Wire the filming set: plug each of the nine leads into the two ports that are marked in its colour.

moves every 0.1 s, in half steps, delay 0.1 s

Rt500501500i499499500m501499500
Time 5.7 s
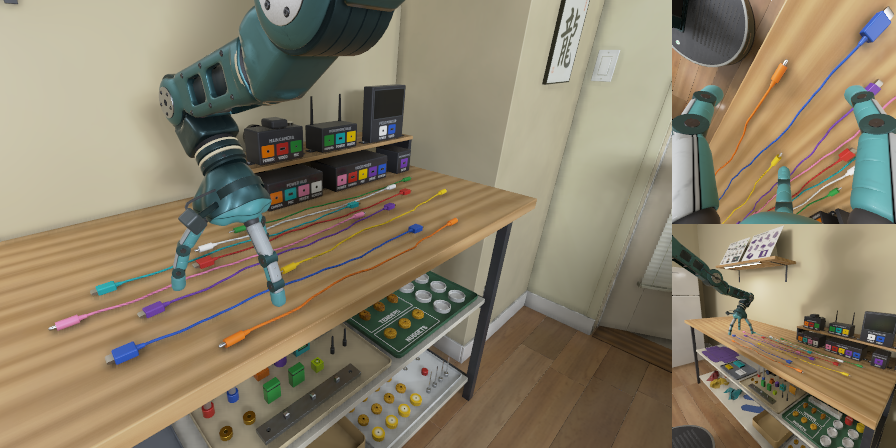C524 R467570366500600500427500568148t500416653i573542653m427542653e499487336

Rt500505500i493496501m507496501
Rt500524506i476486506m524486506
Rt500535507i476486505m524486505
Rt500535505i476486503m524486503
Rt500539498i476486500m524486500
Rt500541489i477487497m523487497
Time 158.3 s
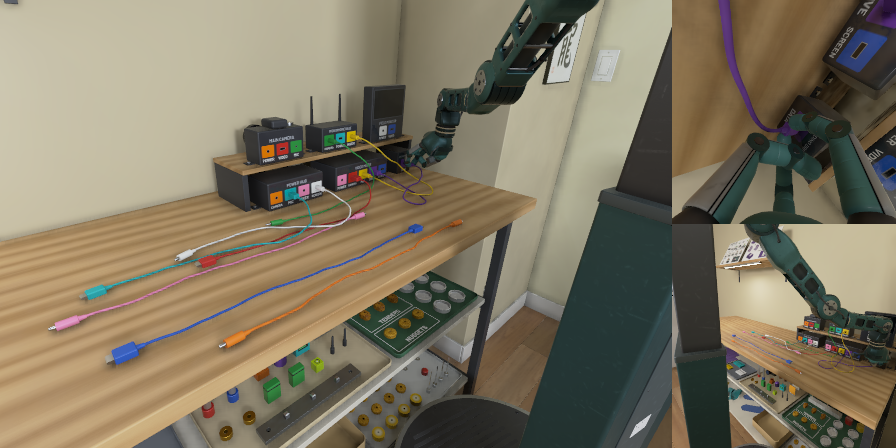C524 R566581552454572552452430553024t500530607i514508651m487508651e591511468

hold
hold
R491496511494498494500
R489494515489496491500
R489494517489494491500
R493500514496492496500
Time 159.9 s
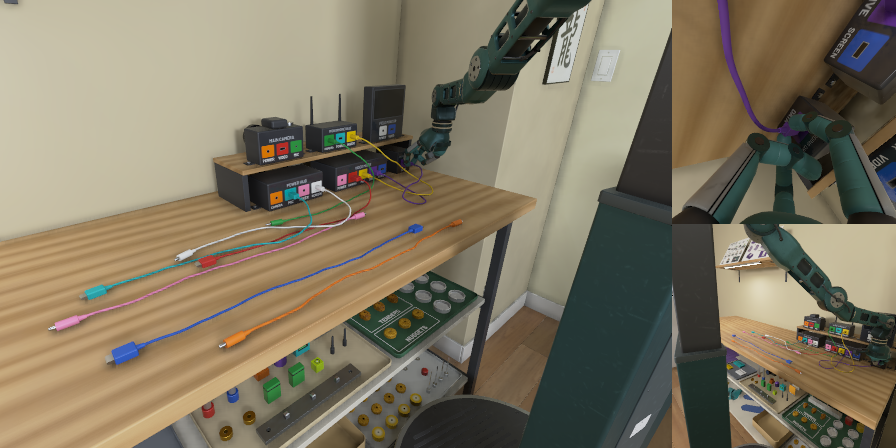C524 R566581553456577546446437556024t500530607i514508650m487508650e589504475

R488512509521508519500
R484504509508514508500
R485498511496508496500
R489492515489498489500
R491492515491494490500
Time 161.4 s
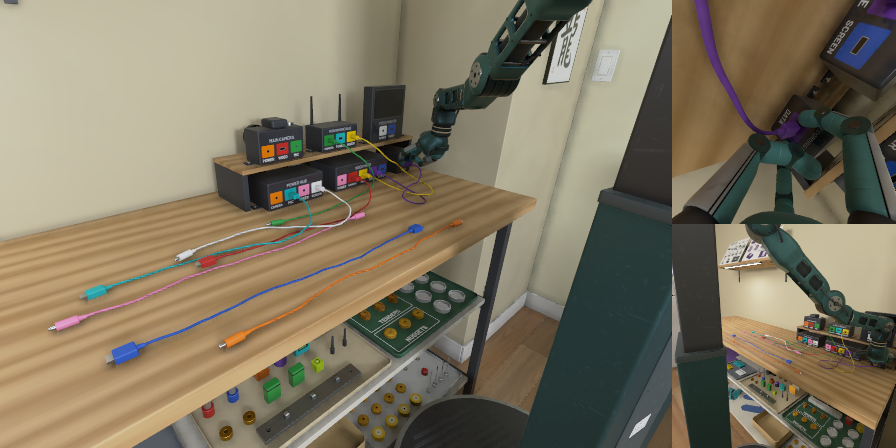C524 R564582555452572551451430552042t500530607i525514649m475514649e589508472

hold
hold
hold
hold
R505488482500506500500
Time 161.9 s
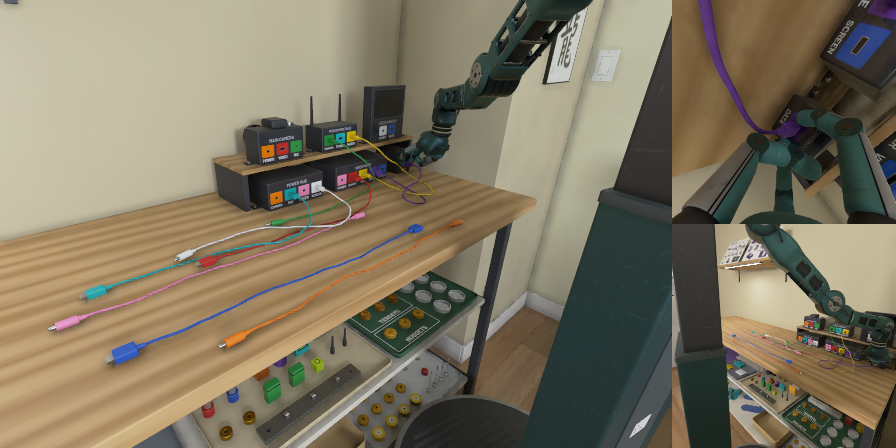C524 R564582555453572551451430552038t500530607i523513652m477513652e590508472

R510476465502512500500
R499468448504518502500
R473462437506526502500
R452460426506534504500
R437456413506542506500
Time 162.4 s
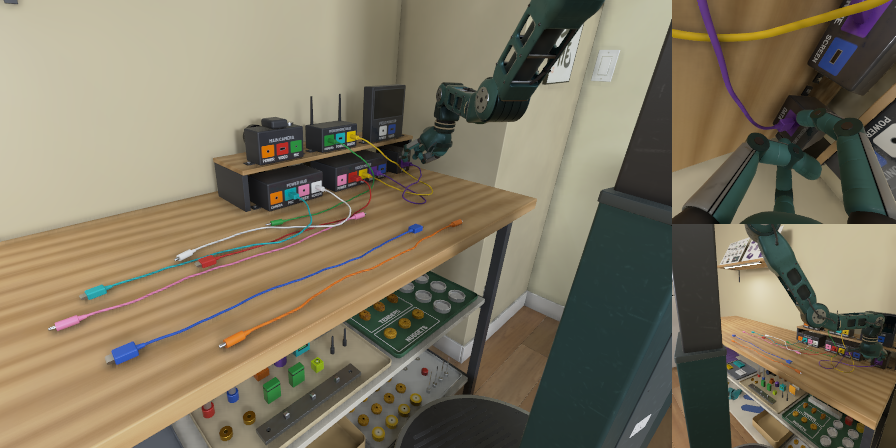C524 R564575545459570558458429556038t500530607i523513652m477513652e589521456

R431454404506546508500
R432456393507550510500
R436460389505552514500
R444468383501552516500
R450474381499552516500
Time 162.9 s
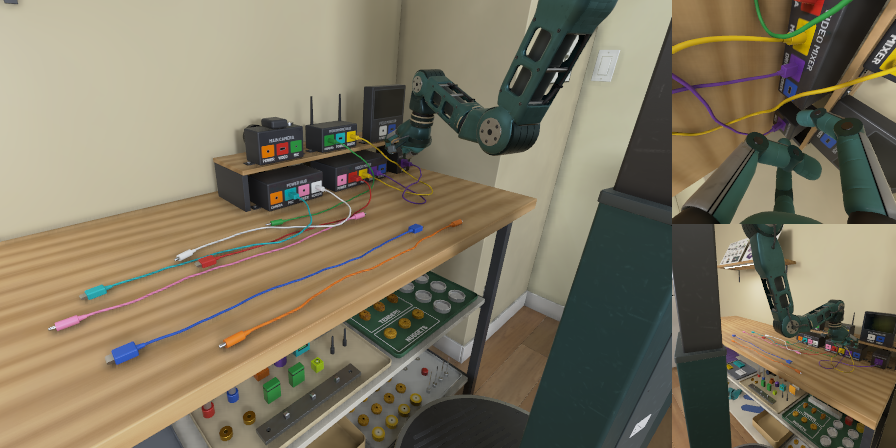C524 R548564520483565574490424564038t500530607i523513652m477513652e585531432

R457484376495552516500
R463492374493550516500
R469502371491550513500
R473510371489548511500
R479518373488546509500
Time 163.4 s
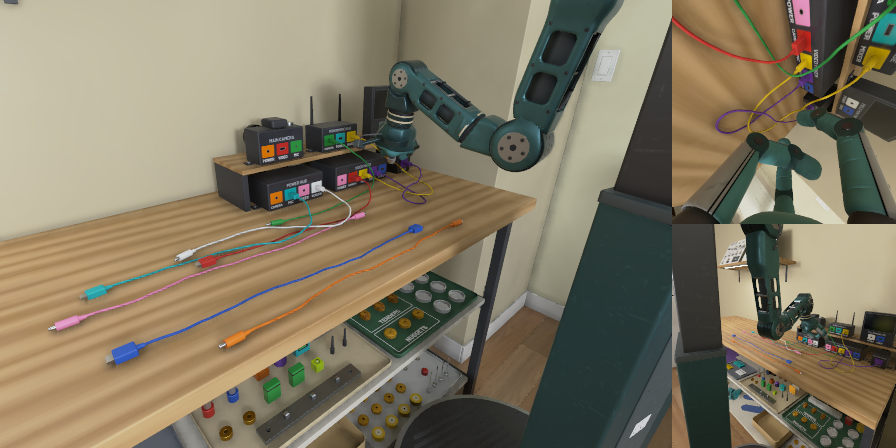C524 R539560487510567573530428562038t500530607i523513652m477513652e586534418

R485526375488546507500
R491536374488544501500
R497546378488540495500
R510554393489534491500
R521560411491528486500
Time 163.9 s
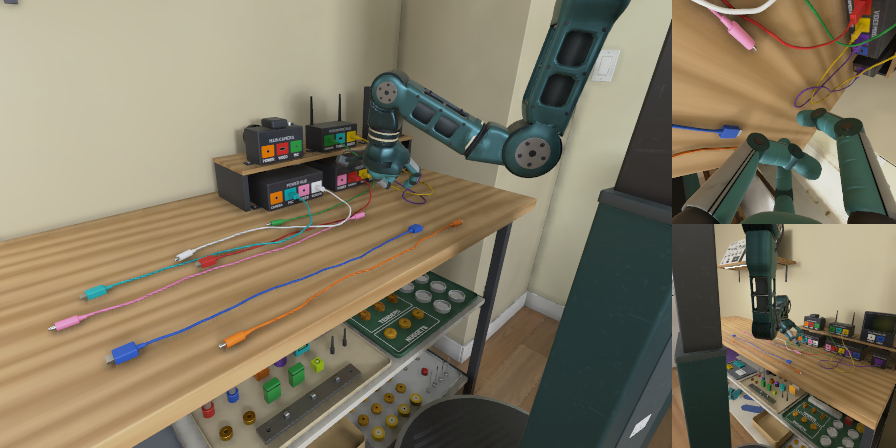C524 R537568454535574557554434552038t500530607i523513652m477513652e586534412

R527556438493518484500
R528544466495510486500
R521528485495504490500
R512514493
R504506498
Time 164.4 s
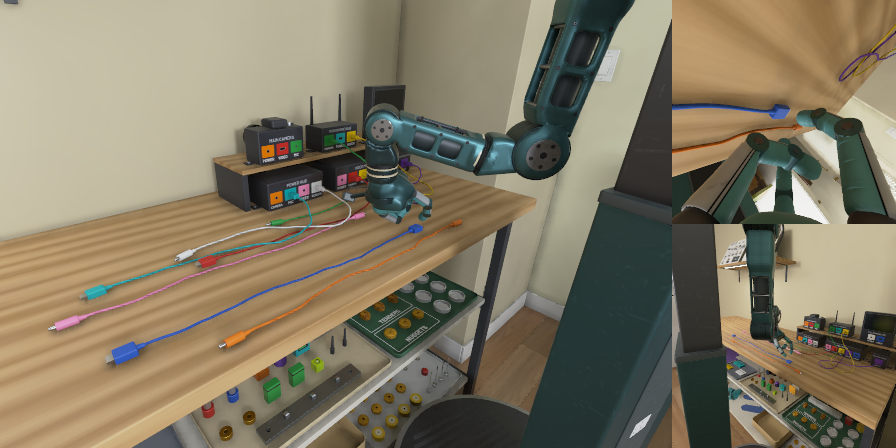C524 R543580439552571548553429546038t500530607i523513652m477513652e588534411

R500502500
hold
hold
R500512504500502498500
R500524508
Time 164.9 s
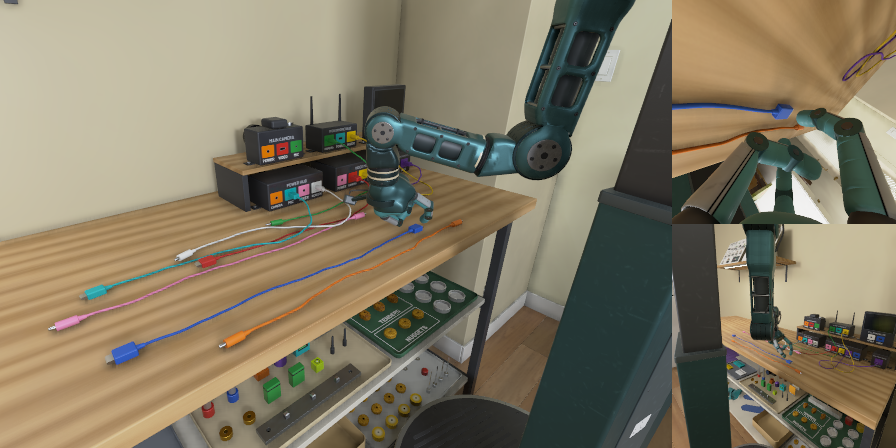C524 R544581439552571547553429547038t500530607i523513652m477513652e588534411

R500528508500502500500
R500528504
R502522502
R502514500500500500500
R500506500
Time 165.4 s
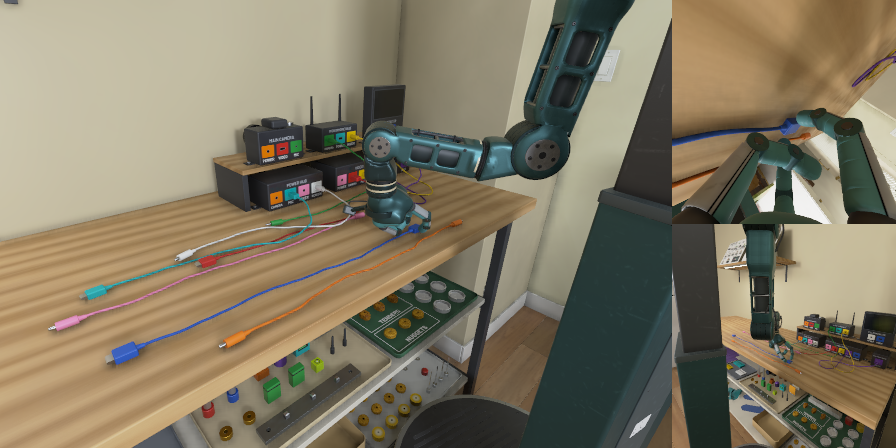C524 R544588440554571546553429546038t500530607i523513652m477513652e588534411

hold
hold
R500500500
Ri491495501m509495501
Ri484491495m516491495
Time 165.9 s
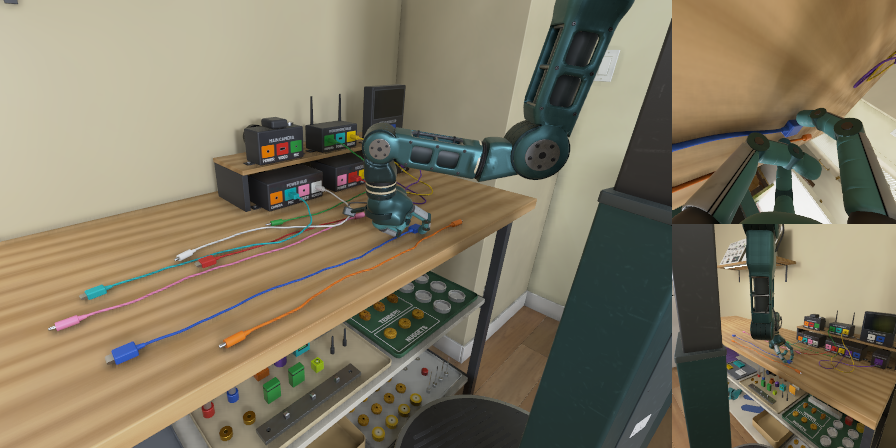C524 R544588440553571546553429546038t500530607i522513652m478513652e588534411

Ri483490494m517490494
Ri481489490m519489490
Ri480489488m520489488
hold
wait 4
R497474514500494502500
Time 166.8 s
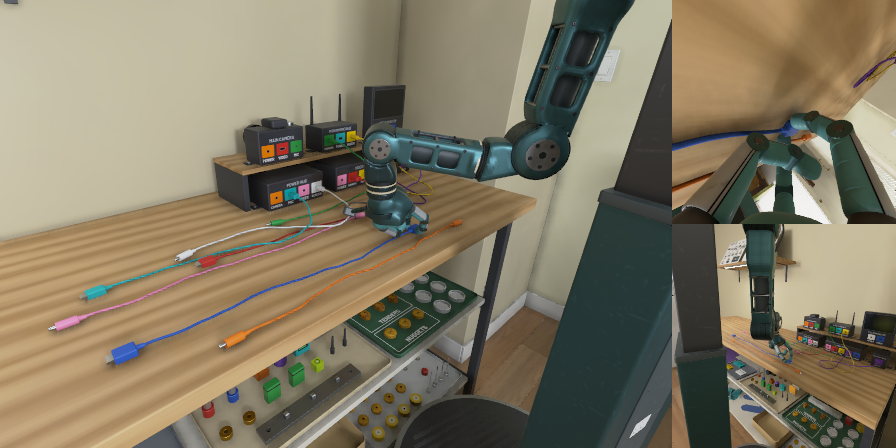C524 R544588440554571547553429546028t500530607i516509652m484509652e588534411

R494448532500486506500
R497436564500472508500
R505438594500456506500
R510446614502444504500
R512458620504438502500
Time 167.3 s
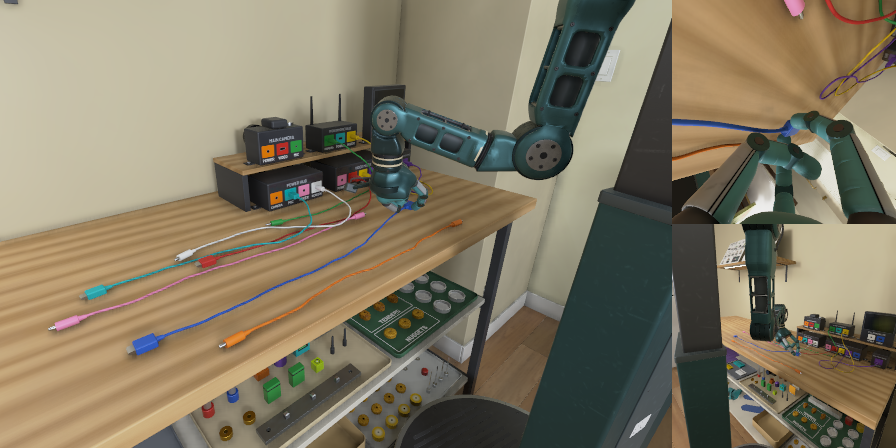C524 R543576453540573556547432556027t500530607i516509652m484509652e590535411

R512470620506434500500
R510480616506434498500
R512488612506434496500
R514496611506434496500
R518506609506432496500
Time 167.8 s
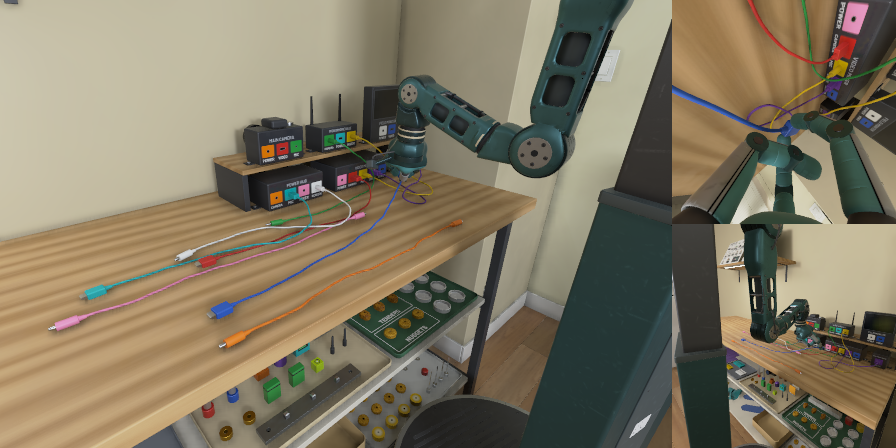C524 R545569484502571570509430571028t500530607i516509652m484509652e592535413

R524516609504432496500
R532526610504434496500
R536534612504438496500
R528542607504448496500
R513544593502460498500
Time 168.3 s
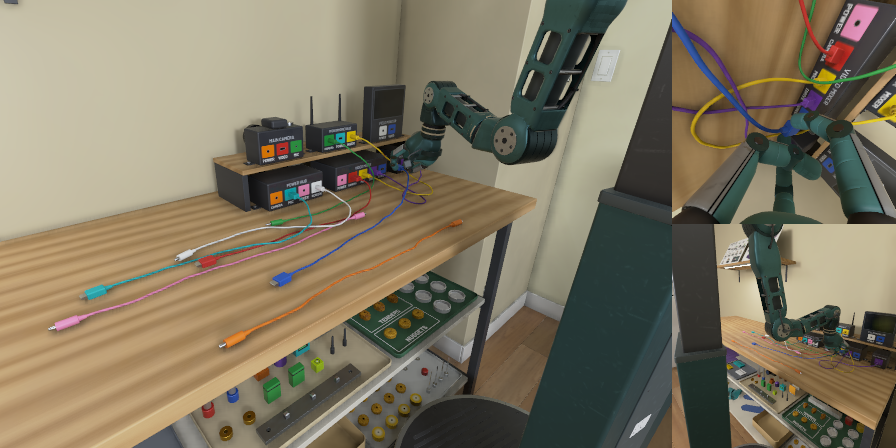C524 R551574514463569562466428561028t500530607i516509652m484509652e589533428

R492534571500476498500
R479520547500490498500
R479510525
R489504511
hold
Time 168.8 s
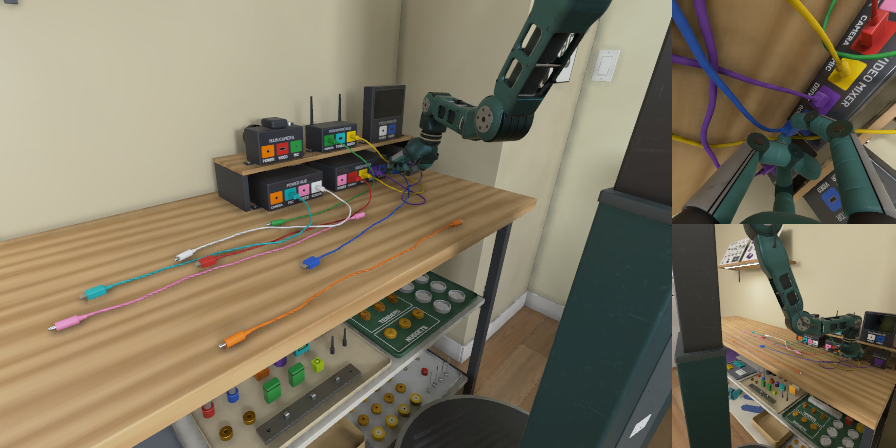C524 R549581530452570553454428552027t500530607i516509652m484509652e586527445

R498500500
hold
hold
R494500504500498500500
R490498507500496500500
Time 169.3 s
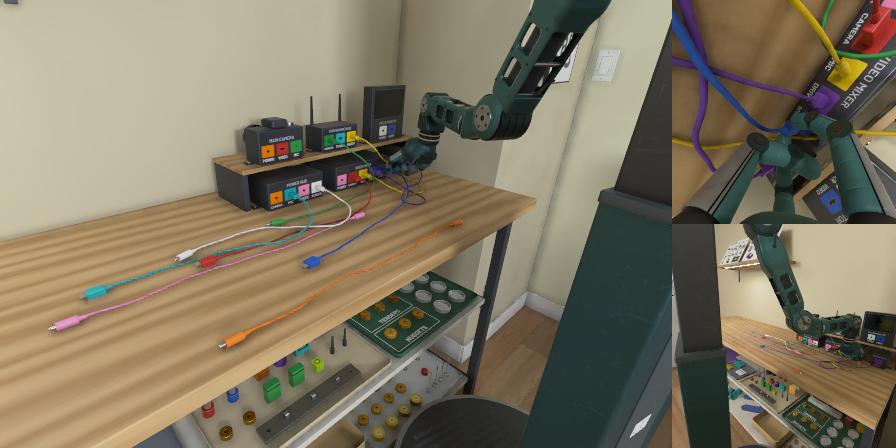C524 R549581531452570553454428552027t500530607i516509652m484509652e586526446

R490498509
R492500508
R492500508
R492500506
R490500509
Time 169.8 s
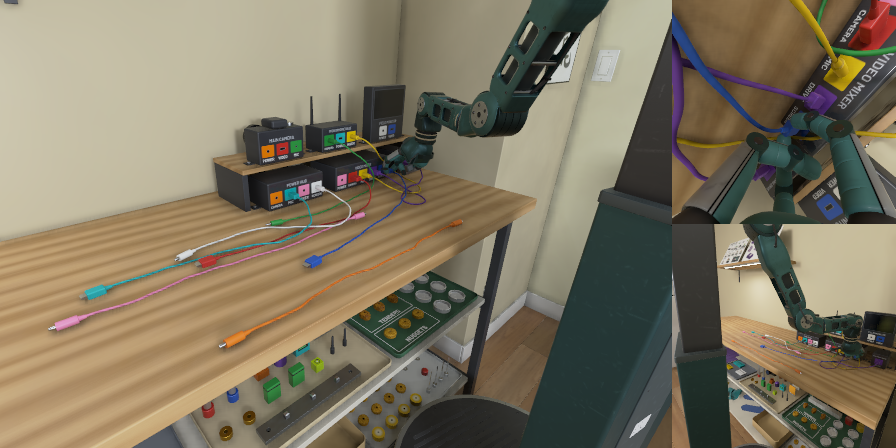C524 R546581533451570553453428551028t500530607i516509652m484509652e585525448

R491498511
R493498510
R492500508
hold
hold
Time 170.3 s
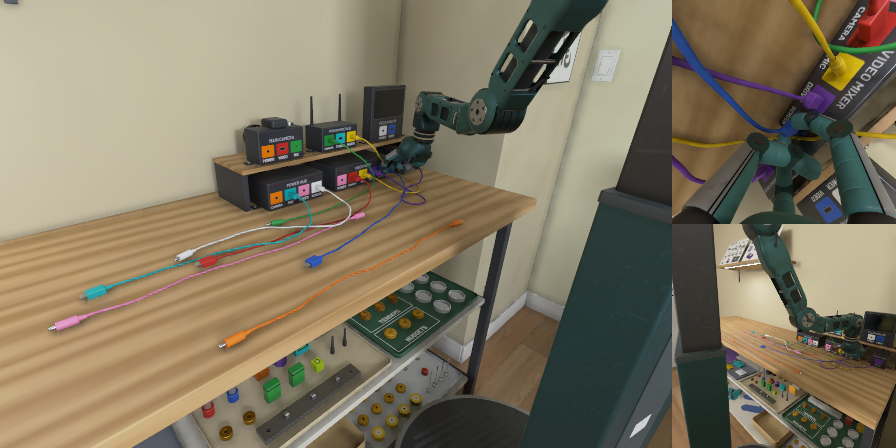C524 R546581533451570552453429552027t500530607i516509652m485509651e584524450

R493500510502498502500
R491500513504498502500
R489500515504498502500
R487500515
hold
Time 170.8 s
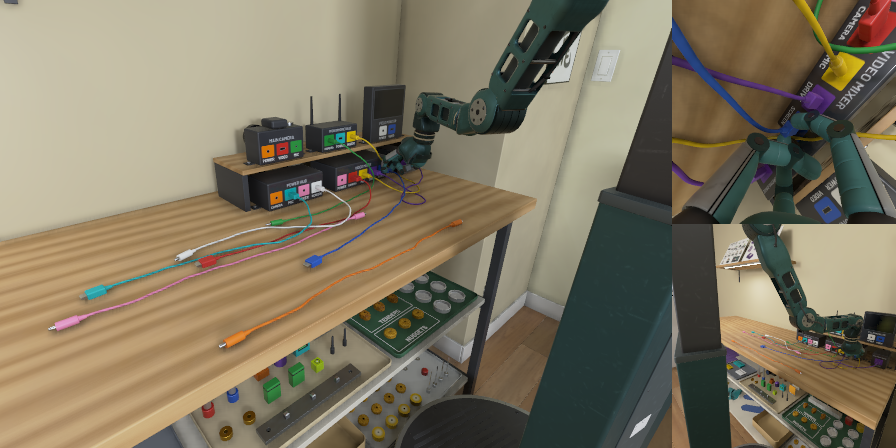C524 R545581534450569553453427550027t500530607i516509652m485509651e584524450

R491502511
hold
hold
hold
Ri499499498m501500498
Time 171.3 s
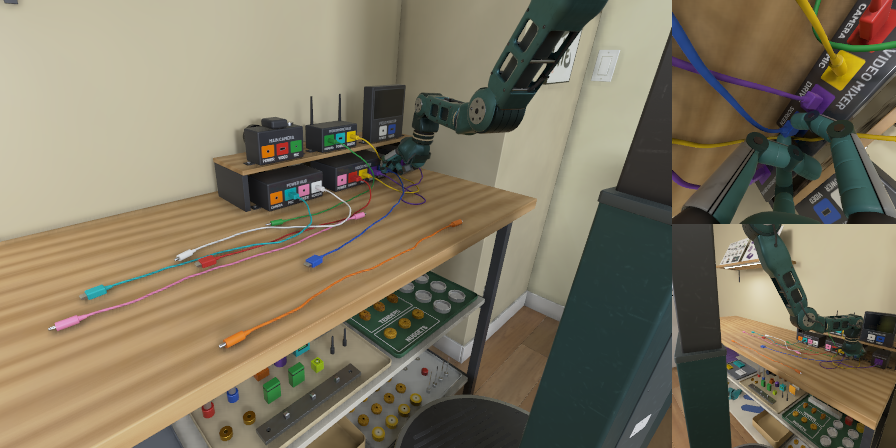C524 R545581535450569553453427550027t500530607i516509651m485509651e584524450

Ri511506499m489506499
Ri509505498m491505498
Ri511506499m489506499
Ri503502501m496502501
Ri499499503m501500503
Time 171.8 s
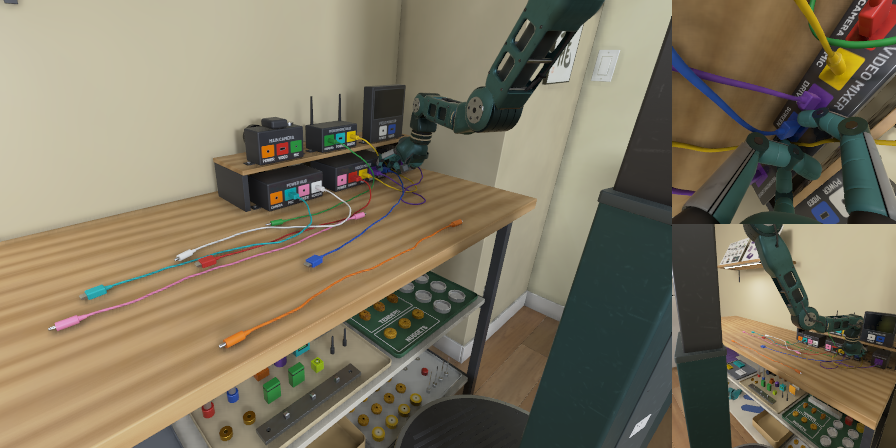C524 R543582536450568553453427549041t500530607i525514650m476514649e583523451

Ri494496503m503498503
Ri495497502
Ri498499500
hold
hold
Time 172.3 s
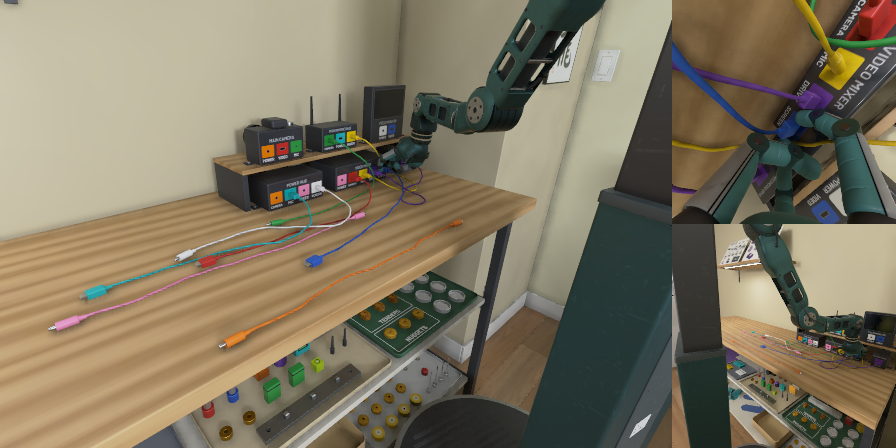C524 R544581536450568553453427549037t500530607i522512653m478513652e583523451

Rm500500501
R504498498
R519490479
R538480458
R559470435
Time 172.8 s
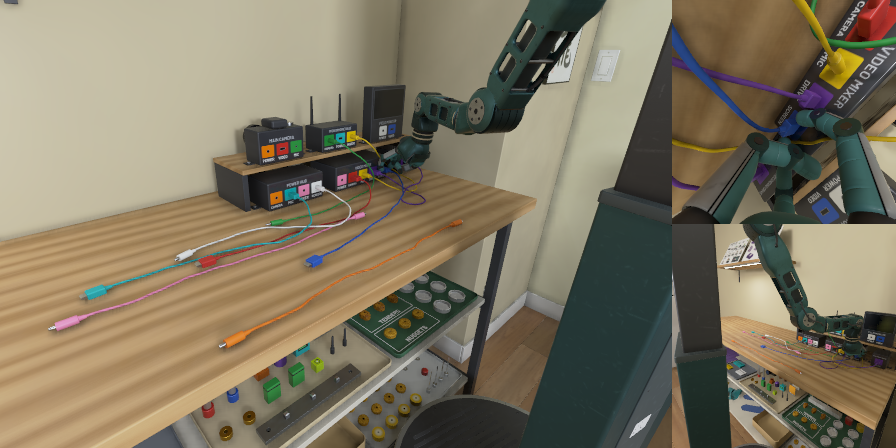C524 R545580534450568553453427549037t500530607i522513652m478513653e584524449

R566462420500498502500
R541460412500490500500
R499462416500478500500
R450472423500466500500
R412484431500458500500
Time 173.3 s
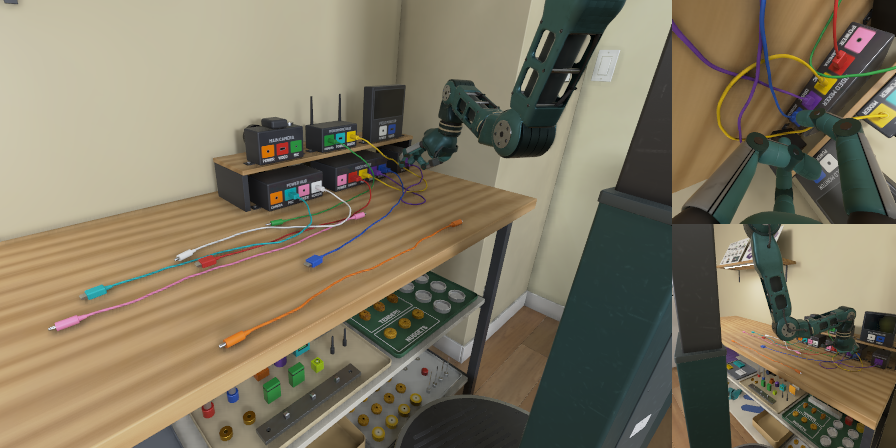C524 R556571514446568549449427546037t500530607i522513652m478513653e591532430

R396490431500454498500
R398494425500452498500
R404494419500452500500
R409496415500452500500
R413498411500452500500
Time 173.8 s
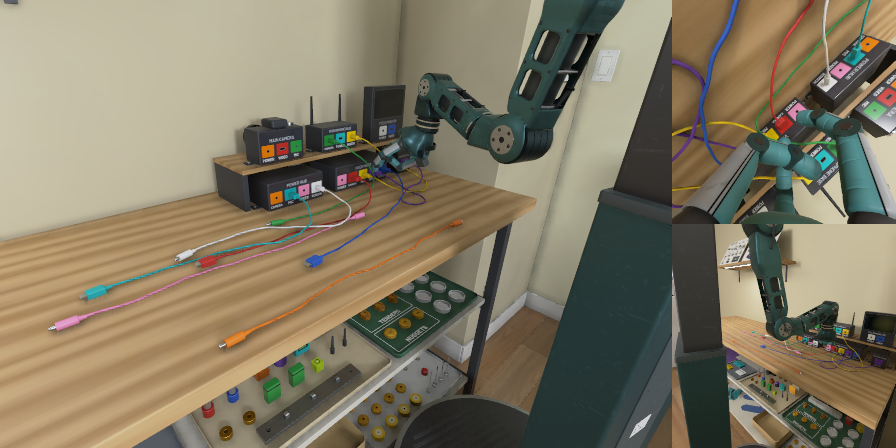C524 R531568493432569524434428522037t500530607i522513652m478513653e587533426

R417500408500452500500
R423500402500452500500
R430502398500452500500
R438504393500452500500
R446506389500452500500
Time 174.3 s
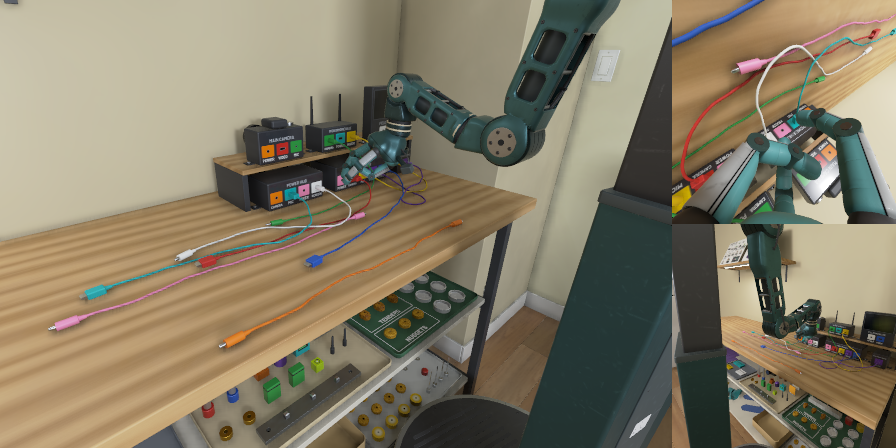C524 R510568466429570493431428491037t500530607i522513652m478513653e583533423

R452508384500450500500
R460512384498450500500
R468516382498452500500
R476520381500452500500
R486526391500456498500
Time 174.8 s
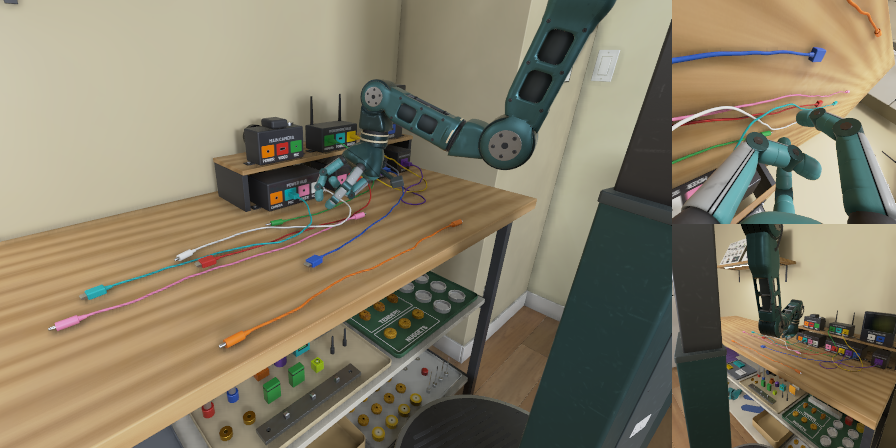C524 R498571435439570463441429462037t500530607i522513652m478513653e579533418

R493532402498462498500
R500536430498472498500
R506536460500484498500
R505526482500492500500
R504512492
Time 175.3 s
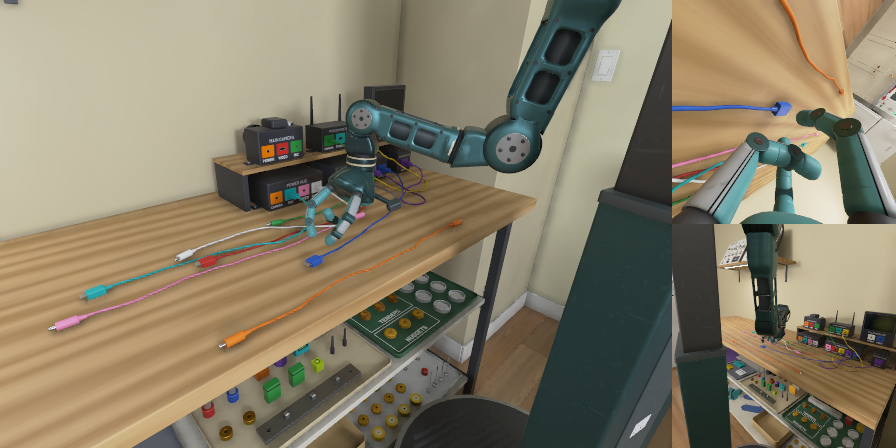C524 R497580412454571447454430446037t500530607i522513652m478513653e579533415

R502504498
hold
hold
hold
R492512498500498498500
R488522497
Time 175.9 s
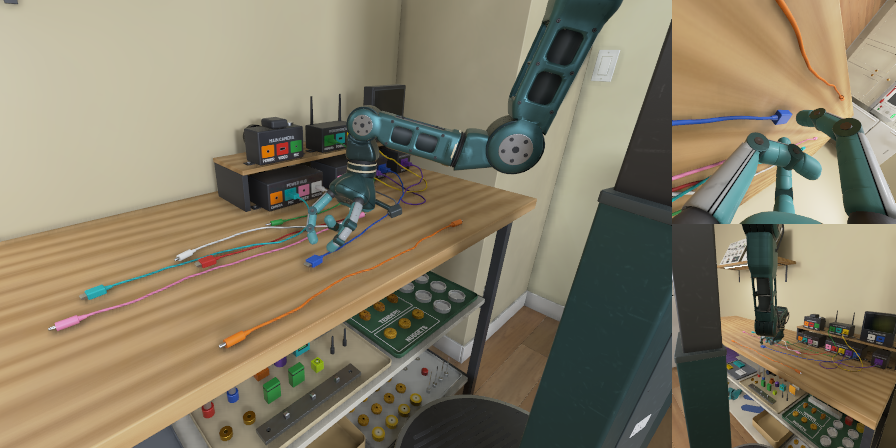C524 R498581411454571446455429445037t500530607i522513652m478513653e579533414

R486528497500498500500
R492528496
R496520498
R500512500
R500506502
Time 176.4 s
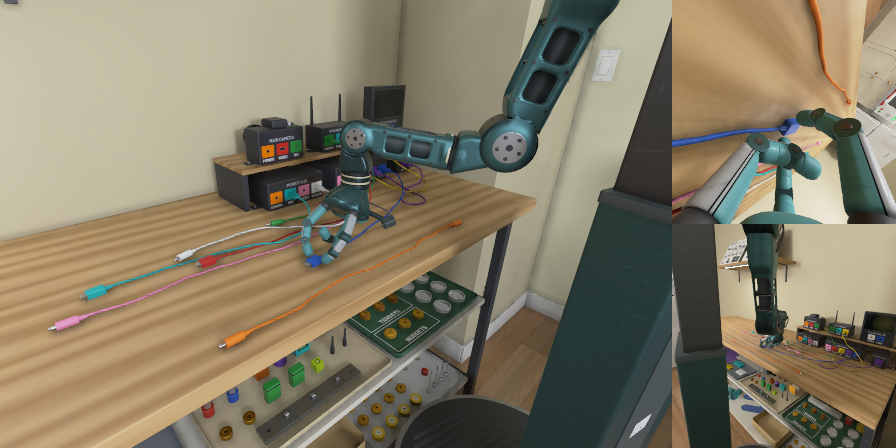C524 R495588410456571445455430445037t500530607i522513652m478513653e577532415

hold
R500500500
hold
Ri492495500m508495500
Ri484491495m517490494
Ri483490494m517490493
